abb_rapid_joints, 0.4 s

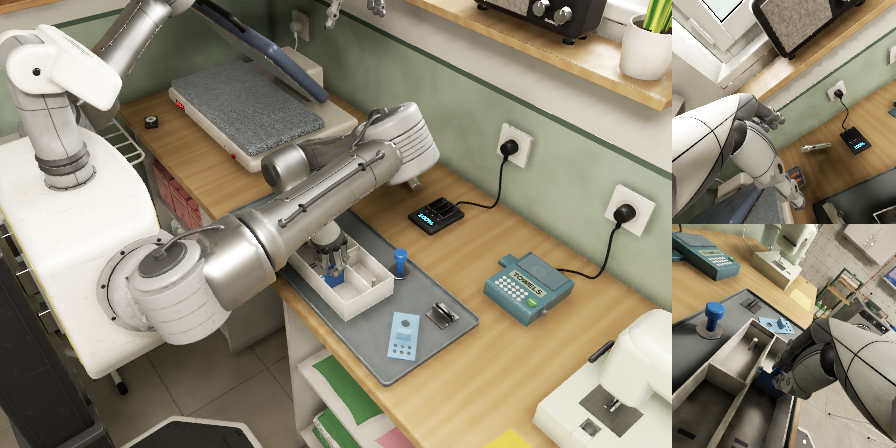R joints 100 22 -107 98 -84 98 2, 463 -67 77, 4 -9 -100, -1 -100 9, 1, tips 17 41 134, 26 58 135, 6 57 136, -11 47 60. L joints 103 53 -58 100 80 -98 68, 666 113 503, 0 0 -100, -100 0 0, 104, tips 9 10 133, 25 -112 135, 6 -113 135, -11 -113 131. Torso joints 728. Camera -45 -727 938, 46 59 -66, 78 -62 -1
T_ROB_R: MoveAbsJ [100.0,21.8,-106.9,97.9,-83.6,97.8,2.3], vmax, fine, tool0;
T_ROB_R: g_MoveTo 0.9;
T_ROB_R: Set_thumb [16.9,40.7,134.2];
T_ROB_R: Set_index [25.9,58.4,135.4];
T_ROB_R: Set_middle [6.5,57.3,135.9];
T_ROB_R: Set_ring [-11.2,46.9,60.2];
T_ROB_L: MoveAbsJ [103.4,52.6,-57.7,99.7,79.7,-98.1,67.9], vmax, fine, tool0;
T_ROB_L: g_MoveTo 103.7;
T_ROB_L: Set_thumb [8.8,10.0,133.1];
T_ROB_L: Set_index [24.9,-112.5,134.8];
T_ROB_L: Set_middle [6.5,-112.6,135.3];
T_ROB_L: Set_ring [-11.3,-113.3,131.3];
Set_torso [728.1];

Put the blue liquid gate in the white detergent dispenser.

T_ROB_R: MoveAbsJ [100.0,21.8,-106.9,97.9,-83.7,97.7,2.3], vmax, fine, tool0;
T_ROB_R: g_MoveTo 8.8;
T_ROB_R: Set_thumb [15.8,35.7,134.2];
T_ROB_R: Set_index [25.9,64.1,135.4];
T_ROB_R: Set_middle [6.4,63.3,135.8];
T_ROB_R: Set_ring [-11.1,46.3,60.2];
